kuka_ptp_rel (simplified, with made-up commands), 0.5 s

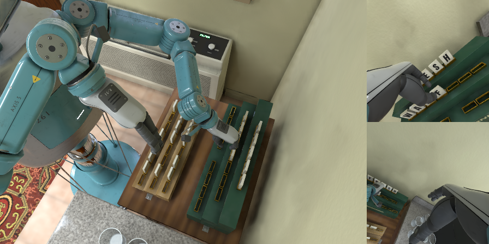R joints 116 -3 -60 71 65 -113 64, 467 38 636, 0 0 -100, 100 0 0, 96, tips 15 -12 123, 21 106 124, 4 106 125. L joints 63 43 -68 94 28 -75 70, 589 274 254, 12 4 -99, -94 -32 -13, 9, tips 15 -30 124, 15 -64 125, 6 -44 70. Torso joints 422. Base. Camera 699 -92 1148, -28 35 -89, 80 60 -2

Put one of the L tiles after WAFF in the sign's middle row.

R: PTP_REL {A1 0.16, A2 -0.08, A3 0.05, A4 -0.21, A5 0.02, A6 -0.03, A7 -0.11}
L: PTP_REL {A1 -5.44, A2 -1.64, A3 -4.44, A4 20.56, A5 -8.00, A6 -16.34, A7 14.40}
L: GRIP(9.0)
L: SET_middle({middle_x 0.6, middle_y 0.7, middle_z 1.4})
SET_torso({t1 -1.0})
